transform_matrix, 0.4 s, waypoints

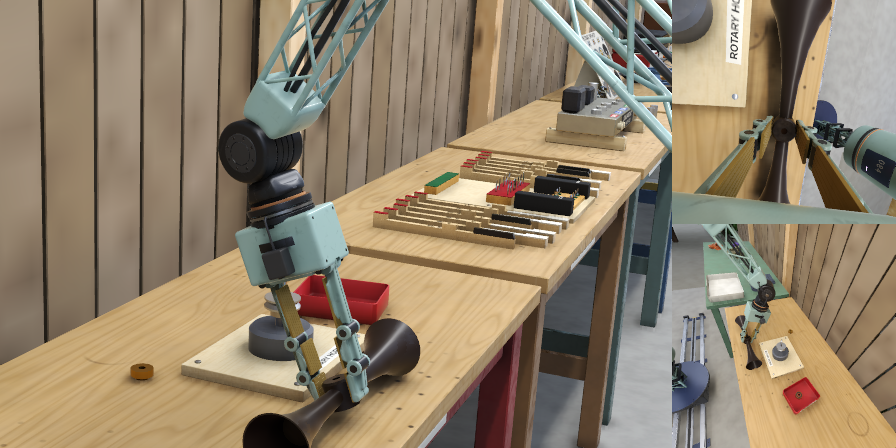R 664 -231 913, -38 1 -92, -92 3 38, 43. Camera 145 1085 1514, 36 -90 -26, -92 -39 5
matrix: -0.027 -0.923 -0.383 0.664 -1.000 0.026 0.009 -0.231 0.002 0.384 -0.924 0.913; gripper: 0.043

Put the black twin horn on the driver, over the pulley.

matrix: -0.019 -0.924 -0.381 0.664 -1.000 0.018 0.005 -0.231 0.002 0.381 -0.925 0.919; gripper: 0.030
